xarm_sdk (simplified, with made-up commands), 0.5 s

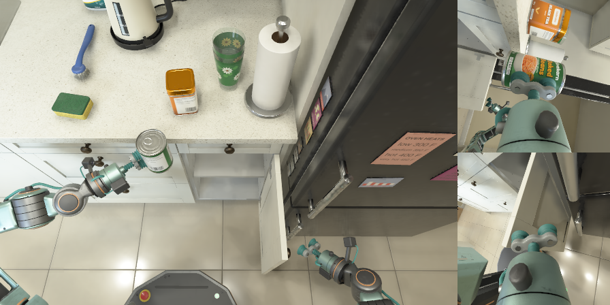R 303 -435 279, 59 57 -57, 45 -82 -35, 40. L 485 22 504, 58 -81 -1, 1 -1 100, 0. Camera 164 -201 1178, 45 0 -89, 0 -100 0
right.set_servo_cartesian([302.8, -434.8, 278.7, -148.3, -47.9, 3.8])
right.set_gripper_position(850)
left.set_servo_cartesian([485.5, 22.3, 503.5, 90.5, 0.0, 35.5])
left.set_gripper_position(0)

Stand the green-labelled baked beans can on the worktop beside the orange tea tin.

right.set_servo_cartesian([302.7, -434.8, 278.8, -148.3, -47.9, 3.8])
left.set_servo_cartesian([567.6, 66.1, 559.4, 89.9, 0.0, 42.1])
